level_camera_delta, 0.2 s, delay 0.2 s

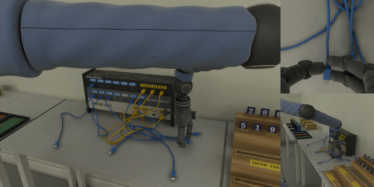R 165 592 839, 6 100 1, 35 -3 94, 6, tips 0 -16 158, 15 10 160, -15 16 160. Base. Camera 624, -1 39 92, 100 4 0

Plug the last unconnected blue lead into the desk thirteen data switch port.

R493484507499494500494t500514492i500488494m500487494 B500500500
